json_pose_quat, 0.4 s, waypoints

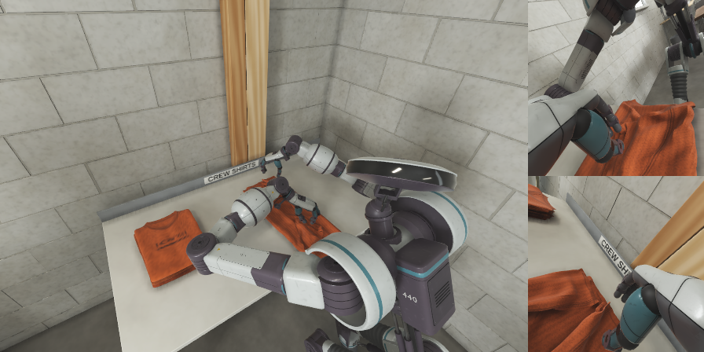R 893 -138 99, 1 1 -100, 84 54 1, 73, tips 22 12 154, 29 105 155, 6 105 155. L 480 -84 83, -16 -19 -97, 64 73 -25, 15, tips 21 -40 153, 30 -76 155, 6 -76 154. Base. Camera -85 572 1004, 66 -44 -61, -54 -84 2
{"right": {"position": [0.893, -0.138, 0.099], "rotation": [0.001, 0.479, 0.878, 0.007], "gripper": 0.073, "thumb": [0.022, 0.012, 0.154], "index": [0.029, 0.105, 0.155], "middle": [0.006, 0.105, 0.155]}, "left": {"position": [0.480, -0.084, 0.083], "rotation": [0.042, -0.350, -0.928, 0.121], "gripper": 0.015, "thumb": [0.021, -0.040, 0.153], "index": [0.030, -0.076, 0.155], "middle": [0.006, -0.076, 0.154]}, "base": [0.000, 0.000, 0.000]}

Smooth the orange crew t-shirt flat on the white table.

{"right": {"position": [0.898, -0.167, 0.107], "rotation": [0.002, 0.583, 0.812, 0.000], "gripper": 0.058, "thumb": [0.022, 0.019, 0.154], "index": [0.029, 0.096, 0.155], "middle": [0.006, 0.096, 0.155]}, "left": {"position": [0.472, -0.097, 0.073], "rotation": [0.045, -0.390, -0.912, 0.114], "thumb": [0.021, -0.039, 0.153], "middle": [0.006, -0.076, 0.155]}}
